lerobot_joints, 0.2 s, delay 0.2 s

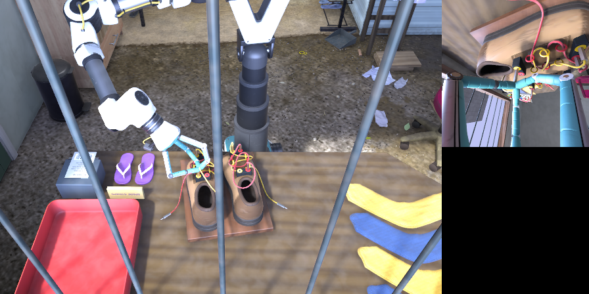R joints 83 77 -108 97 -48 36 39, 554 -262 944, 36 61 -71, -69 68 24, 0, tips 0 -5 165, 4 3 166, -2 3 166. Torso joints 402. Base. Camera 1298 -304 1835, -69 8 -72, 14 99 -2
{"j1.pos": 82.7, "j2.pos": 77.2, "j3.pos": -108.0, "j4.pos": 97.1, "j5.pos": -48.0, "j6.pos": 36.3, "j7.pos": 38.9, "grip.pos": 0, "thumb_x.pos": 0.0, "thumb_y.pos": -4.8, "thumb_z.pos": 165.1, "index_x.pos": 4.4, "index_y.pos": 2.7, "index_z.pos": 166.1, "middle_x.pos": -2.2, "middle_y.pos": 3.1, "middle_z.pos": 165.9, "t1.pos": 402.2, "forward.pos": 0.0, "left.pos": 0.0, "turn_left.pos": 0.0}

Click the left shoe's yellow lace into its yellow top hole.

{"j1.pos": 81.0, "j2.pos": 76.8, "j3.pos": -108.1, "j4.pos": 96.4, "j5.pos": -46.6, "j6.pos": 35.3, "j7.pos": 36.8, "grip.pos": 14, "thumb_x.pos": 0.0, "thumb_y.pos": 13.5, "thumb_z.pos": 152.5, "index_x.pos": -18.6, "index_y.pos": -11.2, "index_z.pos": 148.4, "middle_x.pos": 18.9, "middle_y.pos": -11.4, "middle_z.pos": 149.0, "t1.pos": 401.9, "forward.pos": 0.0, "left.pos": -0.2, "turn_left.pos": 0.0}
